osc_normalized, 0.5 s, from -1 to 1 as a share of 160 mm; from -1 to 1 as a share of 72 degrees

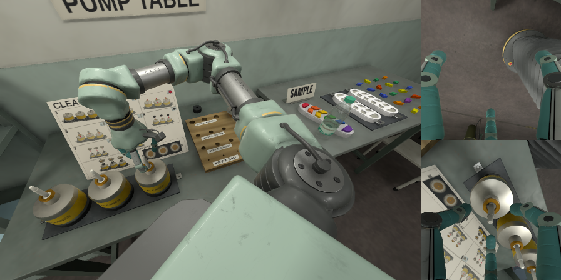R 427 -144 164, 2 -2 -100, 0 100 -2, 68, tips 0 -43 146, 37 21 146, -37 21 147. L 302 384 188, 0 0 -100, 33 -95 0, 142, tips 0 82 147, 71 -41 147, -71 -41 147. Base. Head -50 48. Camera 76 -59 568, 43 -52 -74, -77 -64 0

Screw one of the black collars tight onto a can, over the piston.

[-0.207, -0.406, 0.134, -0.001, 0.010, 0.198, 0.02, 0.000, 0.000, 0.000, 0.000, 0.000, 0.000, 0.000, 0.000, 0.000, 0.000, 0.000, 0.000, 0.000, 0.000, 0.000, -1.00, 0.000, 0.000, 0.000, 0.000, 0.000, 0.000, 0.000, 0.000, 0.000, 0.000, 0.000, 0.000, 0.000, 0.000]
